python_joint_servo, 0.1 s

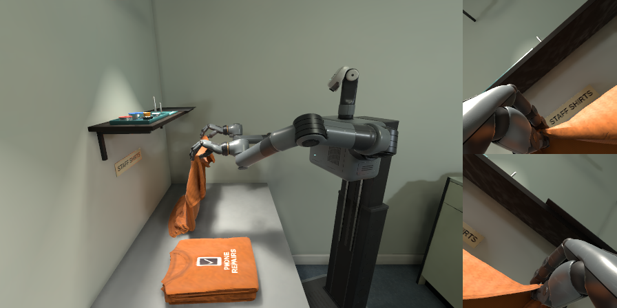R joints -10 68 10 104 -4 -21 73, 623 -546 427, 75 -19 -63, 61 -16 78, 0, tips 16 40 124, 24 53 125, 6 51 126, -13 48 121. L joints 105 23 -111 80 5 -58 127, 718 -176 419, 75 -19 -63, -61 16 -77, 0, tips 16 -38 124, 24 -52 125, 6 -53 126, -13 -47 121. Torso joints 760. Base. Camera 807 785 722, -26 -92 -29, -96 27 -2
right.servo_j([-0.176, 1.182, 0.177, 1.807, -0.075, -0.367, 1.273])
right.gripper.move(0.000)
right.move_thumb(0.016, 0.040, 0.124)
right.move_index(0.024, 0.053, 0.125)
right.move_middle(0.006, 0.051, 0.126)
right.move_ring(-0.013, 0.048, 0.121)
left.servo_j([1.826, 0.393, -1.939, 1.404, 0.082, -1.009, 2.224])
left.gripper.move(0.000)
left.move_thumb(0.016, -0.038, 0.124)
left.move_index(0.024, -0.052, 0.125)
left.move_middle(0.006, -0.053, 0.126)
left.move_ring(-0.013, -0.047, 0.121)
torso.move(0.760)
base.move(0.000, 0.000, 0.000)

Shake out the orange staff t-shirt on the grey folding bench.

right.servo_j([-0.326, 1.151, 0.190, 1.879, -0.088, -0.372, 1.282])
right.move_thumb(0.020, 0.069, 0.110)
right.move_index(0.023, 0.037, 0.118)
right.move_middle(0.006, 0.040, 0.121)
left.servo_j([1.780, 0.405, -1.961, 1.516, 0.109, -1.057, 2.228])
left.move_thumb(0.021, -0.069, 0.110)
left.move_index(0.023, -0.033, 0.117)
left.move_middle(0.006, -0.043, 0.121)
left.move_ring(-0.012, -0.047, 0.121)
